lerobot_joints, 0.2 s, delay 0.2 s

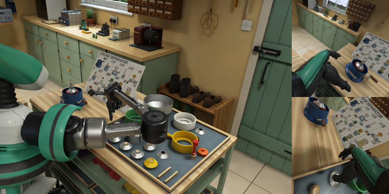R joints 111 78 -97 127 70 -61 41, 491 -236 72, 0 1 -100, 97 23 1, 62, tips 15 8 125, 24 85 125, 6 86 125, -10 40 66, -22 39 60. L joints 46 75 -25 113 84 -42 67, 577 242 171, 25 -78 -57, -95 -30 1, 96, tips 15 12 123, 23 -106 124, 6 -106 125, -10 -40 66, -21 -39 60. Torso joints 192. Base. Camera -562 -569 738, 88 13 -45, 17 -98 5
{"right_j1.pos": 111.3, "right_j2.pos": 78.2, "right_j3.pos": -97.2, "right_j4.pos": 126.6, "right_j5.pos": 70.1, "right_j6.pos": -61.2, "right_j7.pos": 41.1, "right_grip.pos": 65, "right_thumb_x.pos": 15.0, "right_thumb_y.pos": 8.3, "right_thumb_z.pos": 124.5, "right_index_x.pos": 23.7, "right_index_y.pos": 85.4, "right_index_z.pos": 125.4, "right_middle_x.pos": 6.0, "right_middle_y.pos": 85.6, "right_middle_z.pos": 125.2, "right_ring_x.pos": -9.9, "right_ring_y.pos": 40.0, "right_ring_z.pos": 65.8, "right_little_x.pos": -21.7, "right_little_y.pos": 38.9, "right_little_z.pos": 60.0, "left_j1.pos": 46.0, "left_j2.pos": 75.5, "left_j3.pos": -24.7, "left_j4.pos": 112.9, "left_j5.pos": 84.0, "left_j6.pos": -42.3, "left_j7.pos": 66.7, "left_grip.pos": 100, "left_thumb_x.pos": 15.1, "left_thumb_y.pos": 12.3, "left_thumb_z.pos": 123.0, "left_index_x.pos": 23.2, "left_index_y.pos": -105.6, "left_index_z.pos": 124.3, "left_middle_x.pos": 6.0, "left_middle_y.pos": -106.2, "left_middle_z.pos": 125.3, "left_ring_x.pos": -10.3, "left_ring_y.pos": -39.7, "left_ring_z.pos": 65.6, "left_little_x.pos": -21.1, "left_little_y.pos": -38.6, "left_little_z.pos": 60.4, "t1.pos": 192.3, "forward.pos": 0.0, "left.pos": 0.0, "turn_left.pos": 0.0}

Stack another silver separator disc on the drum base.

{"right_j1.pos": 109.4, "right_j2.pos": 85.8, "right_j3.pos": -97.6, "right_j4.pos": 129.2, "right_j5.pos": 70.2, "right_j6.pos": -59.1, "right_j7.pos": 36.7, "right_grip.pos": 65, "right_thumb_x.pos": 15.1, "right_thumb_y.pos": 8.1, "right_thumb_z.pos": 124.5, "right_index_x.pos": 24.5, "right_index_y.pos": 85.3, "right_index_z.pos": 125.4, "right_middle_x.pos": 6.0, "right_middle_y.pos": 85.8, "right_middle_z.pos": 125.2, "right_ring_x.pos": -10.0, "right_ring_y.pos": 40.0, "right_ring_z.pos": 65.8, "right_little_x.pos": -21.4, "right_little_y.pos": 38.9, "right_little_z.pos": 60.1, "left_j1.pos": 46.0, "left_j2.pos": 75.4, "left_j3.pos": -24.7, "left_j4.pos": 112.8, "left_j5.pos": 83.9, "left_j6.pos": -42.4, "left_j7.pos": 66.8, "left_grip.pos": 100, "left_thumb_x.pos": 15.1, "left_thumb_y.pos": 12.0, "left_thumb_z.pos": 123.1, "left_index_x.pos": 22.6, "left_index_y.pos": -105.7, "left_index_z.pos": 124.2, "left_middle_x.pos": 5.5, "left_middle_y.pos": -106.2, "left_middle_z.pos": 125.3, "left_ring_x.pos": -10.4, "left_ring_y.pos": -39.7, "left_ring_z.pos": 65.6, "left_little_x.pos": -20.6, "left_little_y.pos": -38.4, "left_little_z.pos": 60.9, "t1.pos": 192.3, "forward.pos": -0.1, "left.pos": 0.0, "turn_left.pos": 0.0}
